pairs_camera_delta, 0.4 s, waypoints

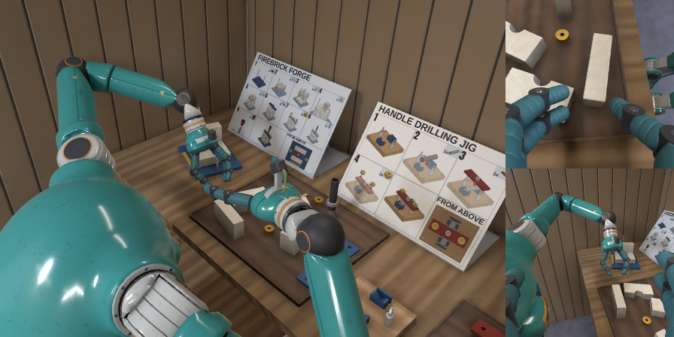R -16 18 910, -51 -37 78, 86 -28 43, 126, tips 0 -75 146, 12 74 147, -12 74 147. L -99 31 1321, 37 93 4, -80 34 -49, 39, tips 0 28 146, 12 -28 147, -12 -28 147. Base. Camera 895, 0 -82 -57

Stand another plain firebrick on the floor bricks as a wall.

R: position x=+0 y=+0 z=+0 rotation rx=+0.0 ry=+0.0 rz=+0.1 | L: position x=+14 y=+35 z=-13 rotation rx=+0.6 ry=+5.0 rz=+3.8 grip=+1 thumb thumb_x=+0 thumb_y=+0 thumb_z=+0 index index_x=+0 index_y=+1 index_z=+0 middle middle_x=+0 middle_y=+0 middle_z=+0 | base forward=-1 left=+0 turn_left=+0.0
